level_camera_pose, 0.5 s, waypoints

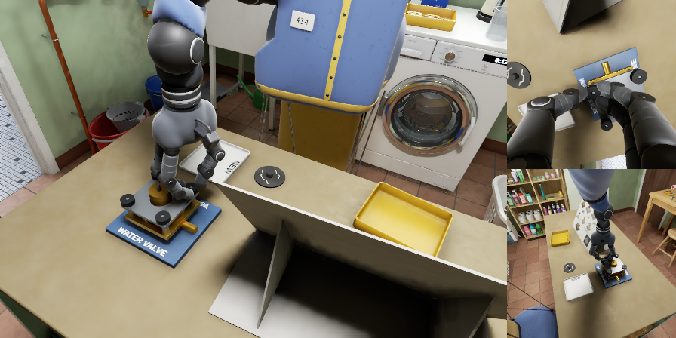R -104 456 476, 0 100 0, -79 0 -61, 14, tips 0 -18 176, 15 18 178, -15 19 178. Camera 552, 2 66 75, 100 -3 0
R474614369500600500421500439014t500500500i500500500m500500500

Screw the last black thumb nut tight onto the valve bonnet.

R474615368500600500402500518000t500513496i500492497m500492497
